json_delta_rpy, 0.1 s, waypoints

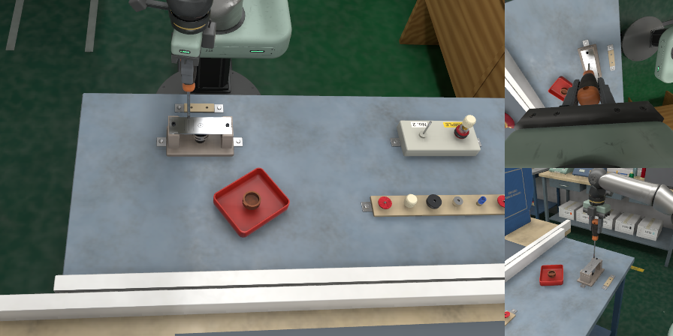R 556 -90 250, 0 0 -100, -99 15 0, 33. Base. Camera 1269 -106 1067, -51 13 -85, 7 99 10

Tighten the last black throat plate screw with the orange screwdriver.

{"arm": {"position": {"x": 1.5, "y": -14.3, "z": -3.8}, "rotation": {"roll": 0.0, "pitch": 0.0, "yaw": 25.0}, "grip": 0.21}, "base": {"forward": 0.5, "left": 0.0, "turn_left": 0.0}}
